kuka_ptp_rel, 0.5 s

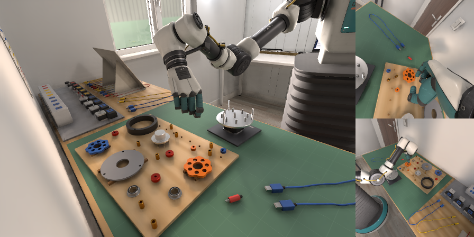R joints 48 35 74 59 -99 -47, 565 -408 141, 0 0 -100, 67 74 0, 16, tips 17 25 106, 17 69 108, 6 43 75, -10 40 66, -22 39 60. Torso joints 353. Base. Camera 981 -198 387, -74 -47 -48, -49 87 -9

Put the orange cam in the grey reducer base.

PTP_REL {A1 -2.63, A2 0.39, A3 -0.28, A4 0.53, A5 2.52, A6 -1.23}
GRIP(15.3)
